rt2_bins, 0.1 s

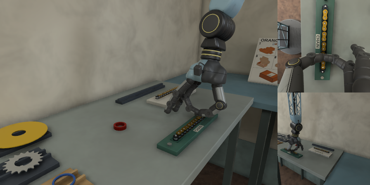R 483 -43 897, 1 25 -97, 100 5 2, 0, tips 0 -11 157, 30 94 177, 0 7 159, -30 97 175. Camera 221 524 1159, 65 -70 -30, -74 -68 0

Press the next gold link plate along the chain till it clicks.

0 128 128 126 128 128 128 255 128 127 128 128 133 126 128 129 128 128 132 126
